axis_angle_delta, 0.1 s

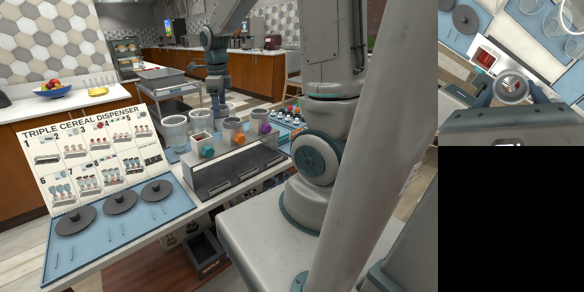R 452 41 262, 0 0 -100, 73 -68 0, 72. Base. Camera -144 337 502, 78 -37 -50, -46 -88 -7

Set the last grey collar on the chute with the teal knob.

position: -1.2 5.8 -0.4; rotation: 0.04 0.00 1.00 13.0; gripper: 6.4
base: 0.0 0.0 0.0
